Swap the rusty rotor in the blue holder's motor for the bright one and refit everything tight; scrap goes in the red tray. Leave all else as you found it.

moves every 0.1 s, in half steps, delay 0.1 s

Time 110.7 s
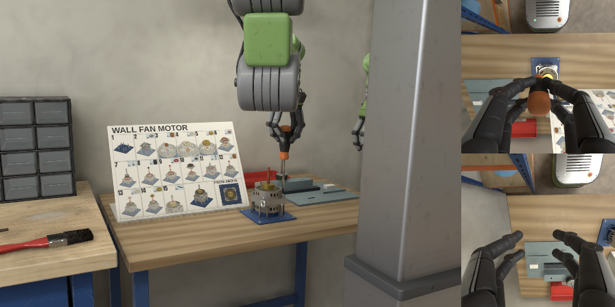C510 R614552571500600500409500459048t519468646i518532647m482532647r482468647e609505495 L542542548500600499402500482008t519513646i518489646m482489646r482512646e528496474

L499498497501612498500i502518491m502517492r502479490
L497498497500612500500i502518491m502517492r502479490
L497496497500610500500i502518491m502517492r502479490
L499498496500612500500i502518492m502517492r502479490
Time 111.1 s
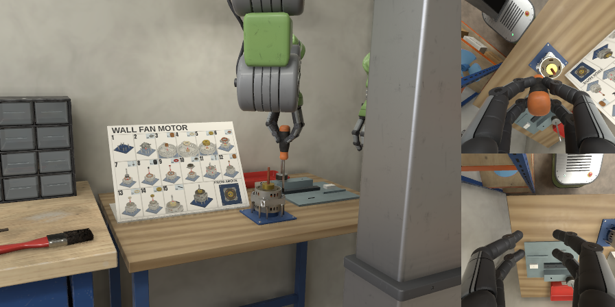C510 R614552571500600500409500459048t519468646i518532647m482532647r482468647e609505495 L542542548500600500420500561008t519513646i518489646m482489646r482512646e527492473

L499498497500612500500i502518492m502517492r502479490e500492500
L499498496501612498500i502518492m502517492r502479490e499502502
L499498497501612498500i502518491m502517492r502479490e499502502
L499498497502612501500i502518491m502517492r502479490e499502502
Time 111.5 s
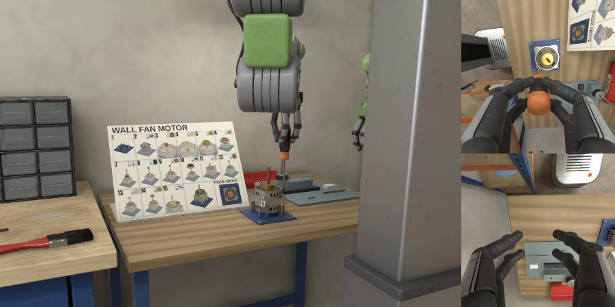C510 R614552571500600500409500459048t519468646i518532647m482532647r482468647e609506495 L542542548500600500491500600008t519513646i518489646m482489646r482512646e527491473

L499498497502612501500i502518491m502517492r502479490
Re499498502 L499498496500612500500i502518491m502517492r502479490e499500502
L497496497500612500500i502518491m502517492r502479490e499502502
Re499496502 L497498497500610500500i502518491m502517492r502479490e499506504
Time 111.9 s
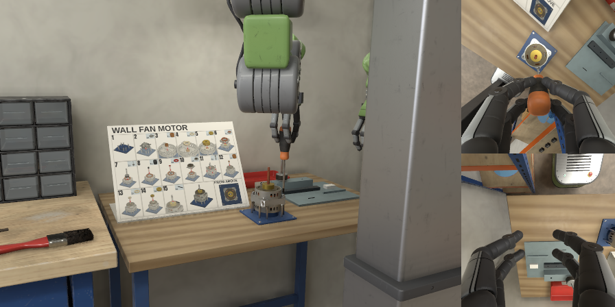C510 R614552571500600500409500459048t519468646i518532647m482532647r482468647e609505495 L542542548500600500567500574008t519513646i518489646m482489646r482512646e527492473

L499500497500598500500i502518491m502517492r502479490
L499504496500580500500i502518492m502517492r502479490
L499508496501546498500i502518492m502517492r502479490
L499512496501512498500i502518491m502517492r502479490
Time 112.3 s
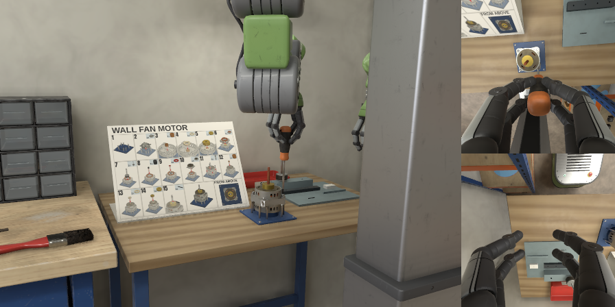C510 R614552571500600500409500459048t519468646i518532647m482532647r482468647e609505495 L542543548500600500597500526008t519513646i518489646m482489646r482512646e527491472

L499508497500472500500i502518491m502517492r502479490
L499504497500446500500i502518491m502517492r502479490
L499504497500456500500i502518492m502517492r502479490
Li502518492m502517492r502479490
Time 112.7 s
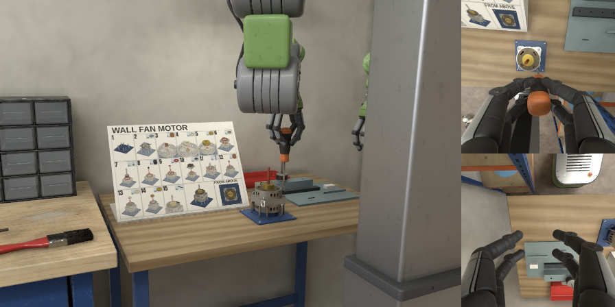C510 R614552570500600500409500459048t519468646i518532647m482532647r482468647e609505495 L542544548500600500587500549008t519513646i518489646m482489646r482512646e527493473

Li502518492m502517492r502479490
Li502518492m502517492r502479490
L498504495500492500500i502518492m502517492r502479490
L498504495500452500500i502518492m502517492r502479490
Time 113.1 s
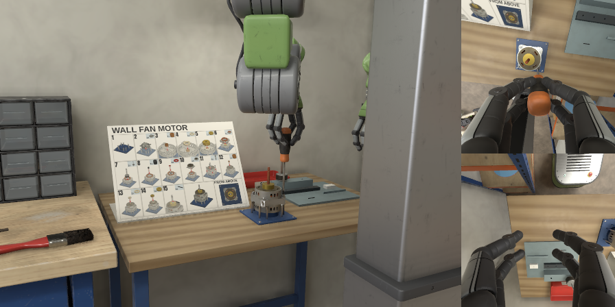C510 R614552570500600500409500459048t519468646i518532647m482532647r482468647e609505495 L542544548500600500586500552008t519513646i518489646m482489646r482512646e527493473

L499504496500410500500i502518492m502517492r502479490
L499504496498390499500i502518491m502517492r502479490
L499504496498388499500i502518491m502517492r502479490
L499504496499386502500i502518492m502517492r502479490
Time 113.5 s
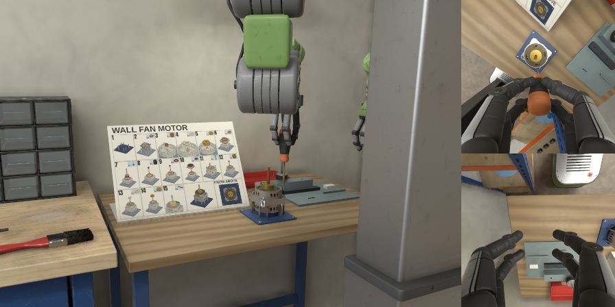C510 R614552570500600500409500459048t519468646i518532647m482532647r482468647e609505495 L542544548501600500531500595007t519513646i518489646m482489646r482512646e527498473

L499504496499386502500i502517492m502517492r502479490
L499504497500386500500i502517492m502517492r502479490
L497504497500386500500i502518492m502517492r502479490
L498504495498386499500i502518492m502517492r502479490
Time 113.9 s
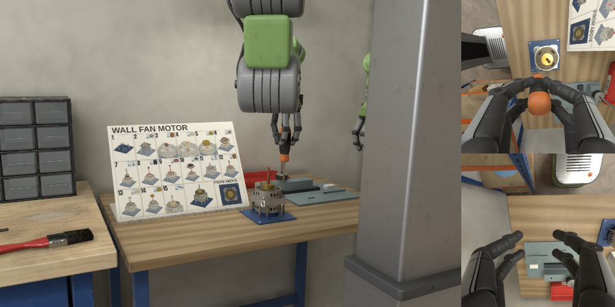C510 R614552570500600500409500459048t519468646i518532647m482532647r482468647e609505495 L542544548500600501450499587007t519513646i518489646m482489646r482512646e528502475

L499504496498386499500i502517492m502517492r502479490
L499504497500384500500i502518492m502517492r502479490e501510503
L499504497500384500500i502518492m502517492r502479490
L499504496500386500500i502517492m502517492r502479490e499504504
